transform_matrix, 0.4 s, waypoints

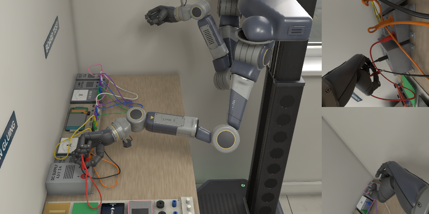R 434 -195 332, 89 19 -42, 21 -98 0, 10, tips 18 29 107, 18 65 108, 7 43 74, -10 40 66, -21 39 59. L 641 450 110, 31 90 -32, -95 30 -7, 0, tips 18 -36 106, 19 -56 108, 7 -45 63, -10 -43 56, -22 -42 51. Base. Camera 432 1468 999, -3 -83 -55, -100 3 1
right matrix: 0.413 0.210 0.886 0.434 0.089 -0.978 0.191 -0.195 0.907 0.000 -0.422 0.332; gripper: 0.010; thumb: 0.018 0.029 0.107; index: 0.018 0.065 0.108; middle: 0.007 0.043 0.074; ring: -0.010 0.040 0.066; little: -0.021 0.039 0.059
left matrix: -0.038 -0.951 0.307 0.641 -0.323 0.302 0.897 0.450 -0.946 -0.065 -0.318 0.110; gripper: 0.000; thumb: 0.018 -0.036 0.106; index: 0.019 -0.056 0.108; middle: 0.007 -0.045 0.063; ring: -0.010 -0.043 0.056; little: -0.022 -0.042 0.051
base: 0.000 0.000 0.000

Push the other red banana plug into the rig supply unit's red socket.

right matrix: 0.411 0.212 0.887 0.434 0.086 -0.977 0.193 -0.195 0.908 -0.003 -0.420 0.332
left matrix: -0.091 -0.952 0.293 0.641 -0.319 0.307 0.897 0.450 -0.943 -0.012 -0.332 0.094; gripper: 0.001; thumb: 0.019 -0.041 0.104; index: 0.020 -0.050 0.104; ring: -0.010 -0.042 0.056; little: -0.021 -0.040 0.052
base: 0.000 0.001 0.000
